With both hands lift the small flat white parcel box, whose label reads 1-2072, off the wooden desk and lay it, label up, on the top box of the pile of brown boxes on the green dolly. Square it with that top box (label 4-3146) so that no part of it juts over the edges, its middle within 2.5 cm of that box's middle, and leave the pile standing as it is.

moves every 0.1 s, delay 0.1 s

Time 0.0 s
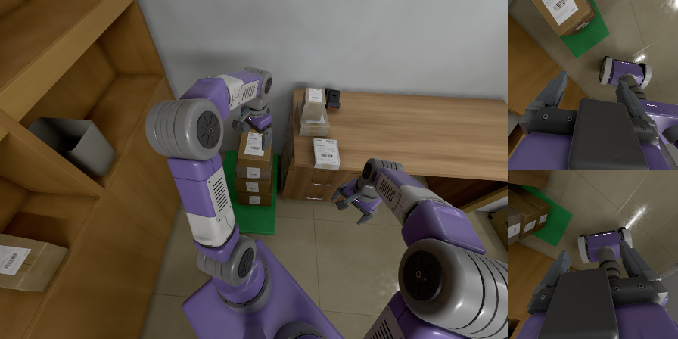C557 R577669321500600500565500424094e561573258 L500647379500600500565500424094e472565314

hold
R500502500 L500502500
R500506500e500506500 L500506500e500506500
R500512500e500513499 L500512500e500513500
R500517500e500518499 L500517500e500519500
R500521500e500521500 L500521500e500520500
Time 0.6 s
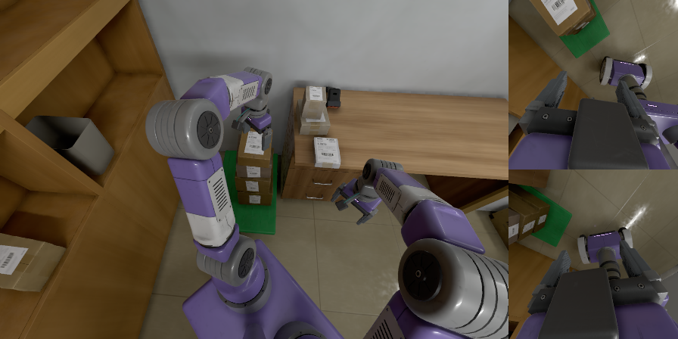C557 R577669321500600500565500424094e561573258 L500648379500600500565500424094e472565314

R500526500e500522502 L500526500e501521501
R500525500e500522502 L500524500e500521501
R500522500e500521501 L500522500e500521501
R500521500e500520500 L499521500e500520500
R500519500e500520500 L500519500e500520500
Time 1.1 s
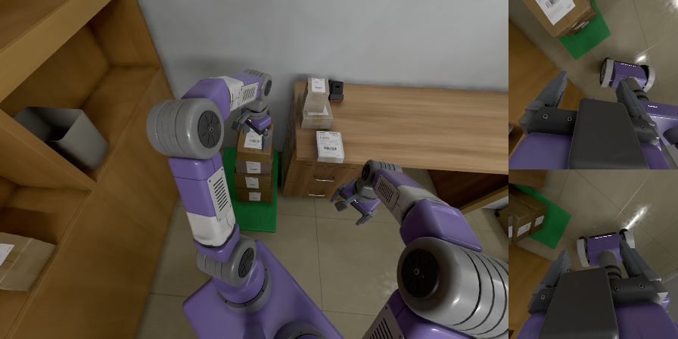C557 R577671321500600500565500424094e562574259 L500649379500600500565500424094e472565315

R500519500e500520499 L500519500e500520500
R500520500e500520500 L500520500e500520500
R500519500e500520500 L500519500e500520500
R500519500e500520499 L500519500e500520500
R500521500e500520500 L500521500e500521500
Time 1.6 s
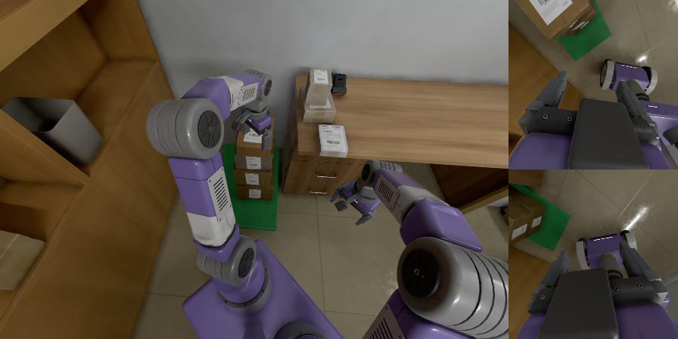C557 R577671321500600500565500424094e562574259 L500649379500600500565500424094e472565315

R500521500e500520500 L500521500e500520500
R500520500e500520500 L500520500e500520500
R500519500e500520500 L500519500e500520500
R500519500e500520500 L500519500e500520500
R500518500e500519499 L500518500e500520500
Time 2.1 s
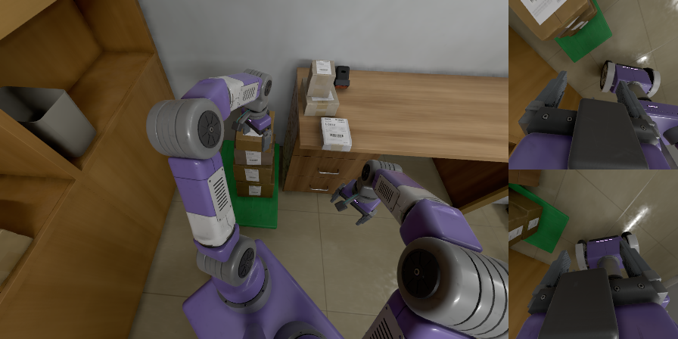C557 R577671321500600500565500424094e562574259 L500649379500600500565500424094e472565315

R500514500e500518498 L500515500e499519498
R500509500e500513498 L500509500e499514498
hold
hold
hold
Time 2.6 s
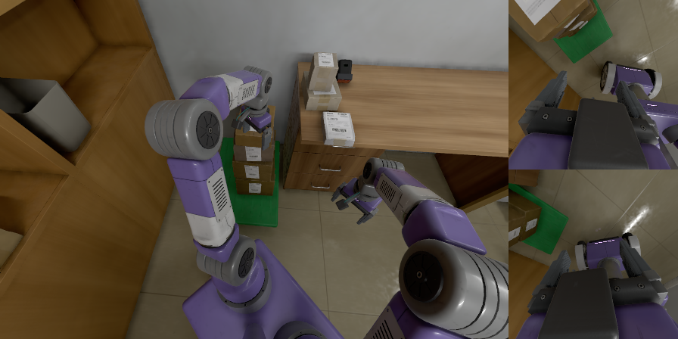C557 R577669321500600500565500424094e561573258 L500647379500600500565500424094e471565314

hold
hold
R506499509504497499500 L507502501502498498500
R511498519508495497493 L515503502504496495493
R515497526511493496500 L521503502505495493500
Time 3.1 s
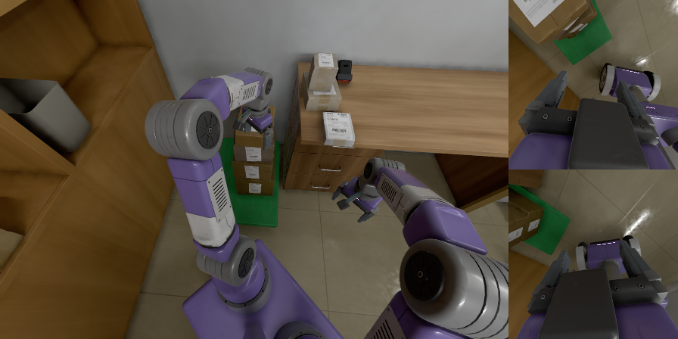C557 R580669325502600506568503427094e562574258 L503648380503600503567500426094e471565314

R517495531513491495478 L524503502505494492478
R519495532514491495500 L525503502506493492500
R519495532515490495474 L526503503507493492466
R519494532515490495500 L527502503507493491500
R518493531515491495484 L527502502506493491480
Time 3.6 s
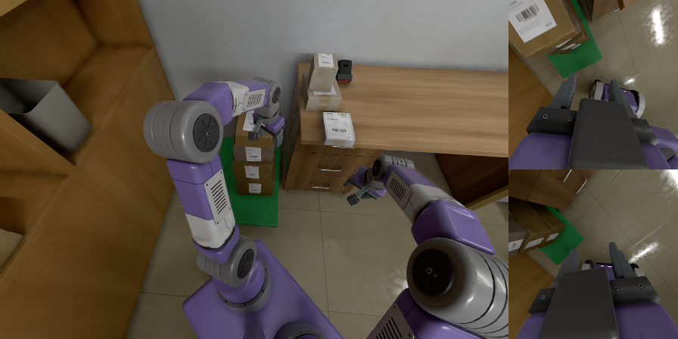C557 R590666343507594532581514443057e568577259 L517649381517597516576497435056e472564312

R517493530515491495500 L526503502506494491500
R517493530515490495484 L526503503507494491484
R517493529514491495500 L526502503507493492500
R516493528514491495484 L526502503507493492484
R515493527515490495500 L526502503506493492500
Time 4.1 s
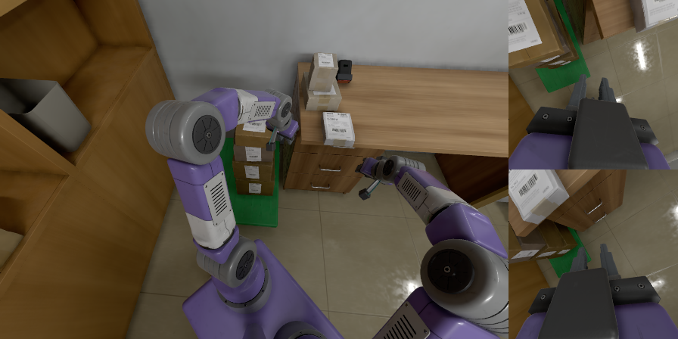C557 R599662359507581558591519462014e577582259 L532651383529590531583492445013e473564312

R515493525515490495486 L525503503506493491487
R514493524515491495500 L525503503507493491500
R513493523514491495500 L524502503507493492500
R512494521514491495500 L523502504506493492500
R511495519514491495500 L522503504506494492500
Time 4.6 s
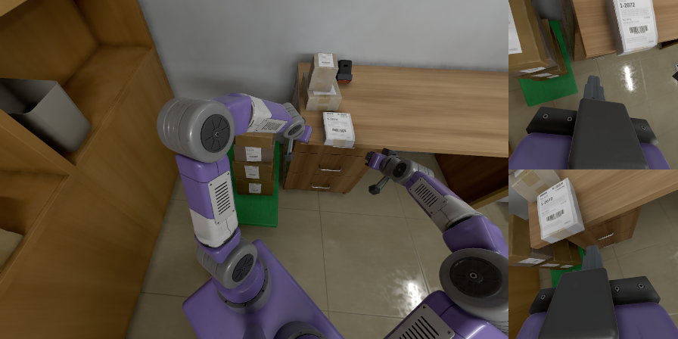C557 R606658372502562578597517485000e591594258 L545652385538580546588485455000e478565314

R509495515512492496500 L519502503506495493500
R507496512510493497500 L515502502504495494500
R506496510509494497500 L513501503504495494500
R506497510509494497500 L513502504504495494500
R506496511511493496500 L515502504504495494500
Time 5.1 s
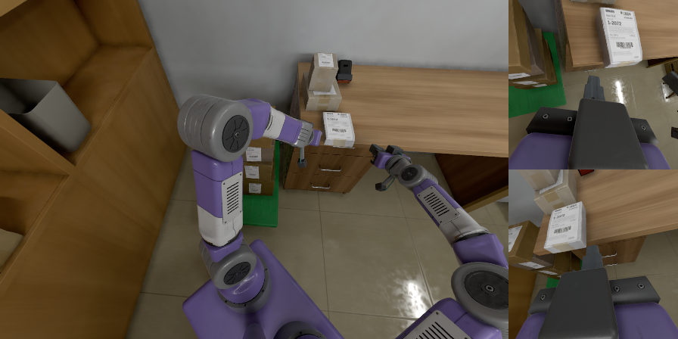C557 R610656379494546589599512501000e603609256 L554653386542571556589478461000e485565315

R507497511511493496500 L516502505505495494500
R507498510508495498500 L517503505504496494500
R506498507505497499500 L515503504502497496500
R503499504 L508501502501499498500
hold
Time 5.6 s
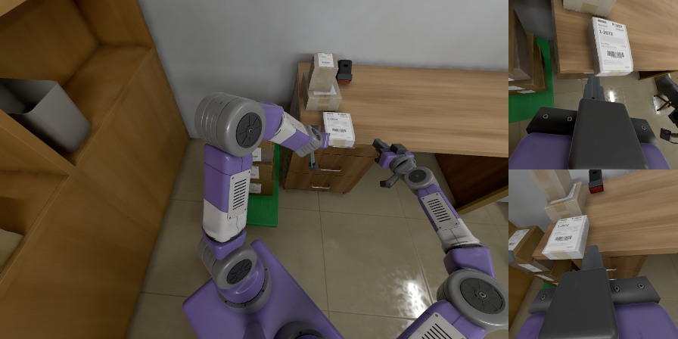C557 R613654384488534593599507510000e607624256 L562655388544565563590473465000e489568320

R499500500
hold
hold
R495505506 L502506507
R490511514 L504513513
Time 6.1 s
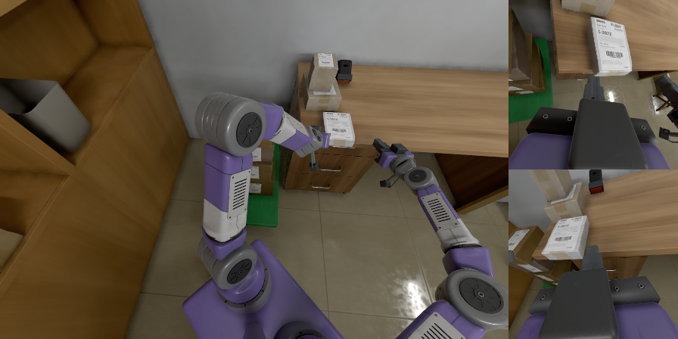C557 R613655385489534593599507510000e607624257 L562656390544564563590473465000e490568321

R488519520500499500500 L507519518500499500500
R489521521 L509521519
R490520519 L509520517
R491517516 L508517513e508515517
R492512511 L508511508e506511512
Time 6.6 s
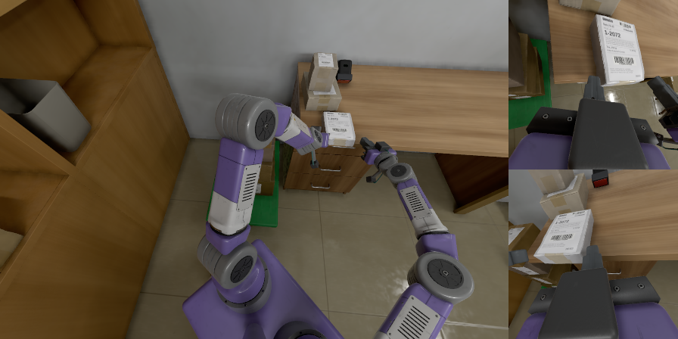C557 R607665395488534593599507511000e600634267 L566666398543564563590473465000e497576331

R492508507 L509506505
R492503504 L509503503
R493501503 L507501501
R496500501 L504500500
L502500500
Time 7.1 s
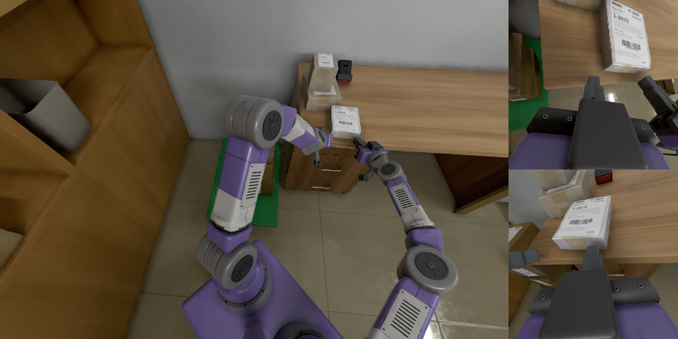C557 R603668397488534593599507511000e598635270 L570668400543564563590473465000e500579333

hold
hold
R504494493500501500500 L502489503
R508487484500502500500 L506478506499499499500
R511481478500502500500 L512472510496496496500
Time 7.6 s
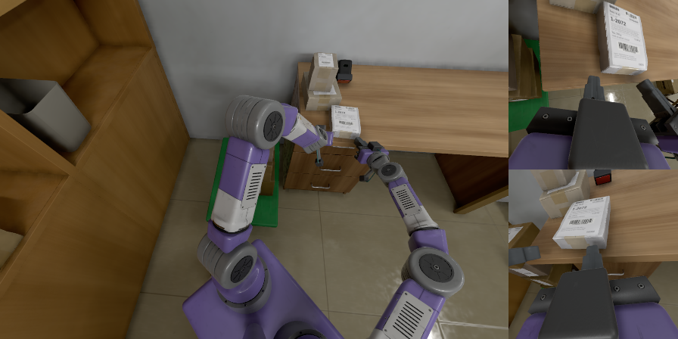C557 R605665394489534593599507509000e601631266 L572664401543564563590472466000e501577330

R511482477500502500500 L516473514494494493500
R510484480500502500500 L518481516494494492500e527499485
R508487483500502500500 L519490516496495492500e522506496
R507489486500502500500 L520494516496495493500e506512512
R507488486500502500500 L518498519495494494500
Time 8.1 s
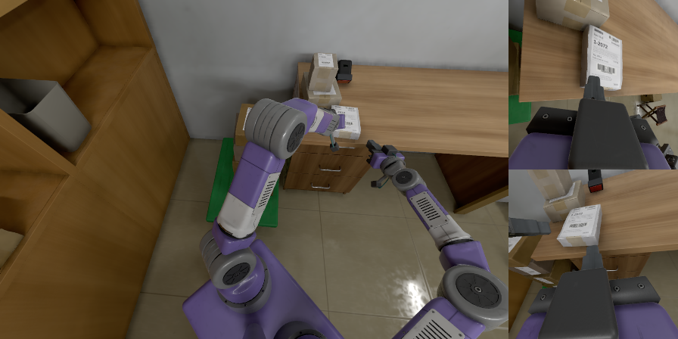C557 R610657383493534594600507505000e606619256 L581655410546564561588458478000e510578328

R507487485 L524499523494494492500
R508489486500501500500 L530500526494494491500
R504494493 L531502527495495494500
L526506524497497497500
L516512516499499498500
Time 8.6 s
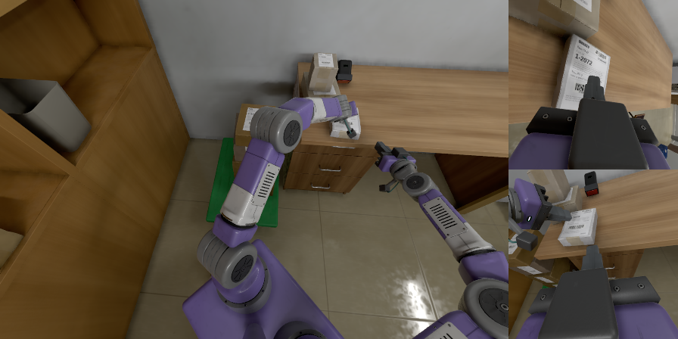C557 R613652378495534594600507503000e608614250 L596656423547565560584446492000e514595341

L508514508
L504511502
L501508500
L500504500
hold
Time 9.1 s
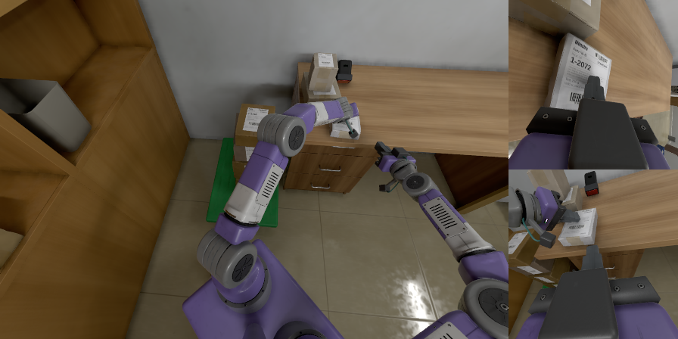C557 R613652378495534594600507503000e608615251 L598660425548564560583445491000e516600343

hold
L497503495
L494503488
L490503479
L488503475
L488503477
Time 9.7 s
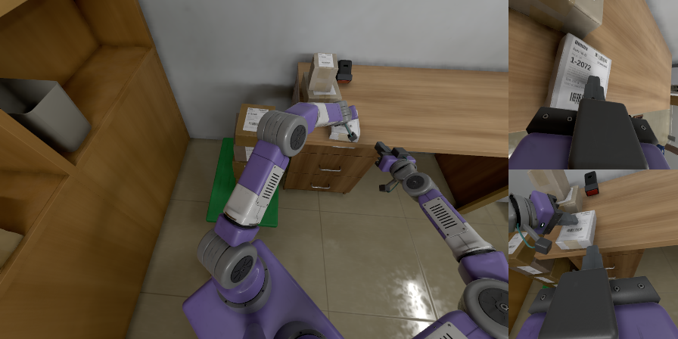C557 R612652378495534594600507503000e608615250 L595660419549564560583445491000e517591336

L490501483
L493494490
L495485494500500501500
L488480490502503503500
L481482484504506506500
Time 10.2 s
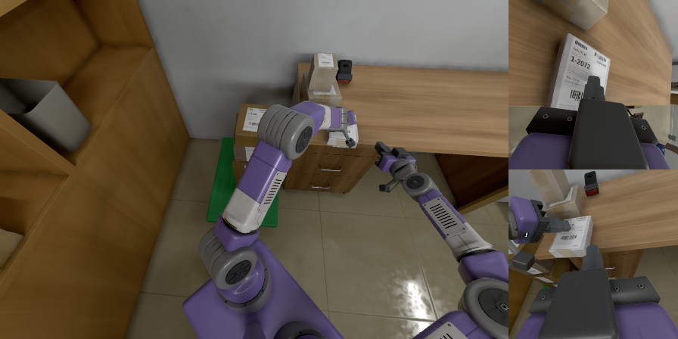C557 R612652378495534594600507503000e608615250 L591656412548564560584446490000e513582330

L480489483504506506500
L484497485503505504500e493485485
L486501487503504503500e498488485
L485502487503503504500e491490491
L479502483503505505500e473491501
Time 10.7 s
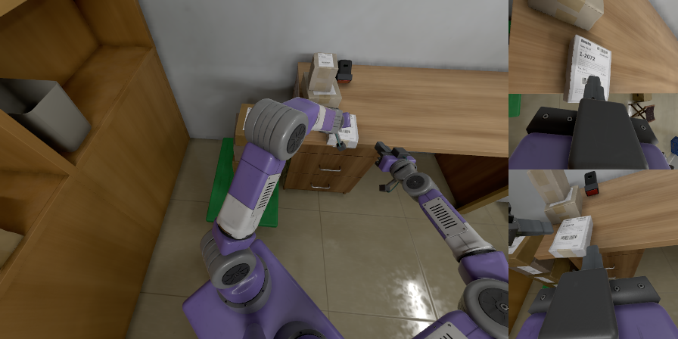C557 R612652378495534594600507503000e608615250 L581652403548564560587455478000e508574323

L472501479505507506500e461489503
L470499475506508507500e462488497
L471499473506508507500
L473501476505507507500
L478501482504506506500
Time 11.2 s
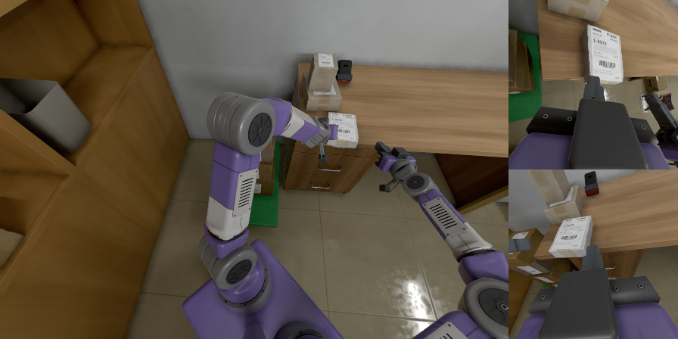C557 R612652378495534594600507503000e608615250 L566652391548564560587468464000e489568320

L486501488503504504500
L494501495
hold
hold
hold
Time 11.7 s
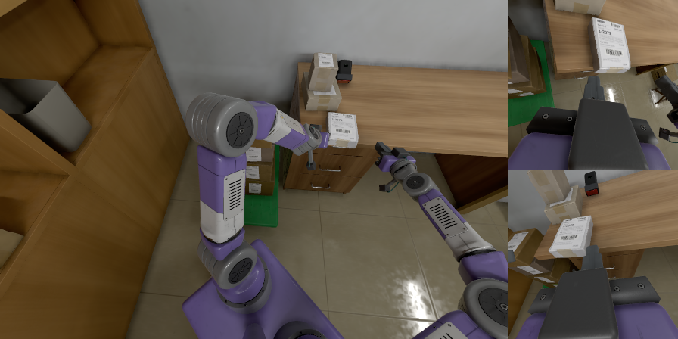C557 R612652378495534594600507503000e608615250 L562652386548564560587473458000e486567319

R499506508 L504507507
R498513517 L508514515
R497521524 L512521522
R495524527 L514523523
R494524525 L513524521e513521525
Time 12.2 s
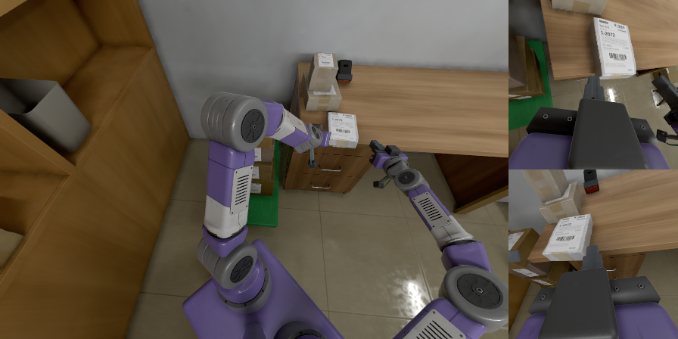C557 R611660388494534594600507503000e604624260 L566660395548564560587473459000e492573327

R495522520 L512522518e507522524
R494516514 L511515511e506517517
R492509509 L511509506
R491503506 L510504503
R492502504 L508502501
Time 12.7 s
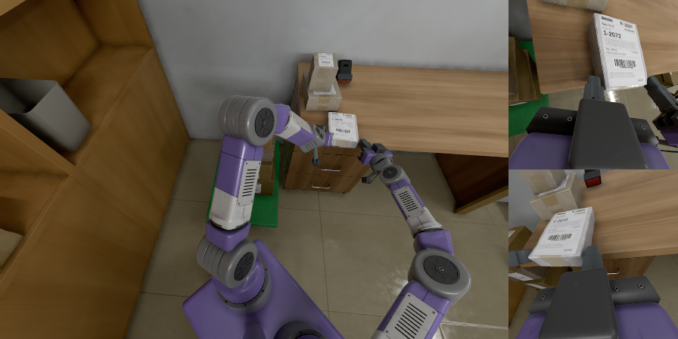C557 R607667395495534594600507503000e600631267 L572668401548564560587473459000e497581335

R495502502 L505500500
hold
R497501500
hold
L503499499
R497497500 L503495499
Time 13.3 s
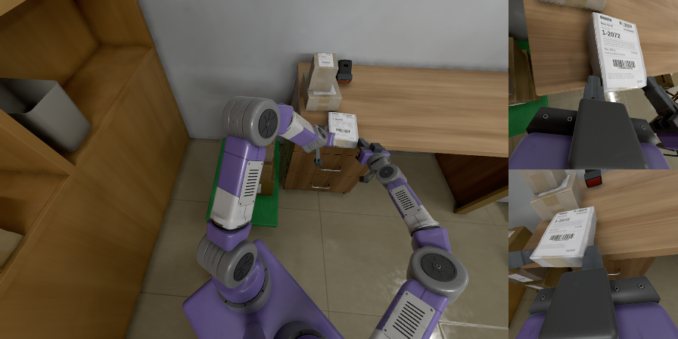C557 R607667395495534594600507502000e599630268 L573668401547564560587474459000e498581335

R496491500 L503489498
R496483500 L503482497
R496478499 L503477496
R496478498 L503478496
R495482497 L503481496
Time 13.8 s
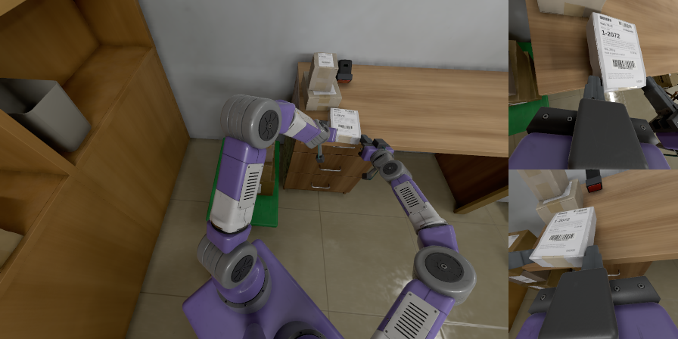C557 R607659395496534594600506502000e599624267 L573660400547565560587474459000e498576330

R496490498 L503488497
R496496500
hold
L503498498
R495499500 L502498498
R488499502 L495499500
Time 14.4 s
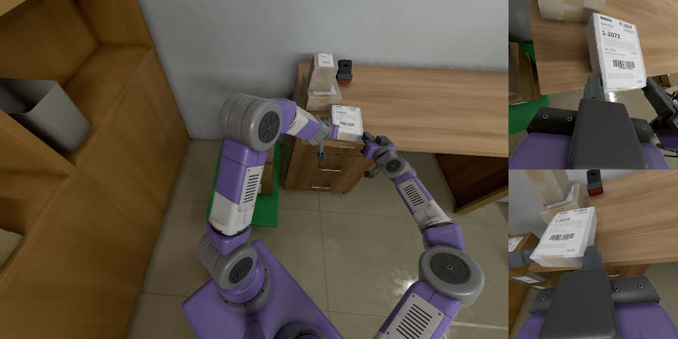C557 R606656394496534594600506502000e599621266 L573657400547565560587474459000e498574328

R479500504 L485499501
R468500506 L475499503
R461499507 L467498505500500499500
R452499509500498500500 L459499506
R447500510 L454499507500500500500
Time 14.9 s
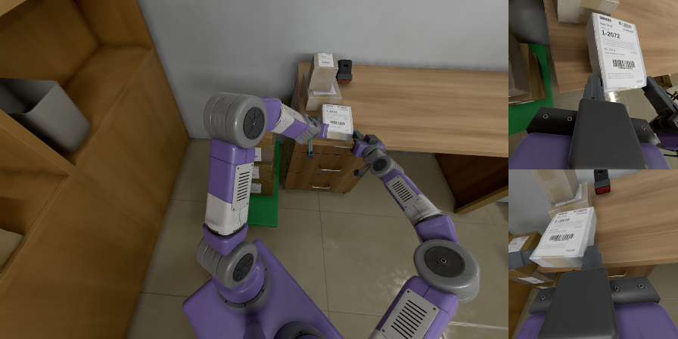C557 R593657397495534594600506503000e592614271 L559657402547565560588474460000e485573328

R446499510500498500500 L453499507
R447499509 L454498507500500499500
R449499509500498501500 L455498507
R451499509 L458498506500500499500
R454500508500498500500 L461499506500499500500
